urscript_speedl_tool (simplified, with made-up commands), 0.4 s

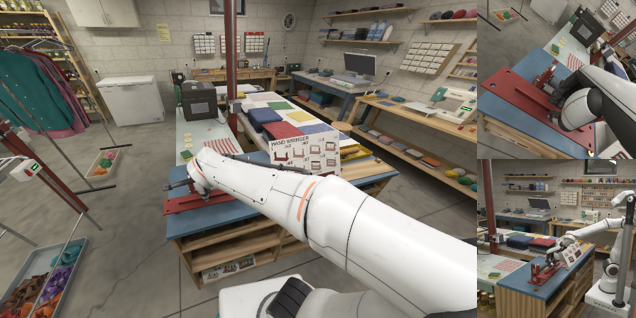R -135 517 422, 0 100 1, -29 -1 96, 12, tips 22 49 176, 33 82 178, 8 82 178, -14 60 80, -31 59 72. Base. Camera 676, 0 62 79, 100 0 0

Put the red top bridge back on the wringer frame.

speedl(in_tool([-0.104, 0.142, -0.187, 0.00, 0.01, -0.03]), a=5)
rq_move(255)
set_thumb([0.000, 0.000, 0.000])
set_index([0.000, 0.000, 0.000])
set_middle([0.000, 0.000, 0.000])
set_ring([0.000, 0.000, 0.000])
set_little([0.000, 0.000, 0.000])
set_base([0.000, 0.000, 0.000])
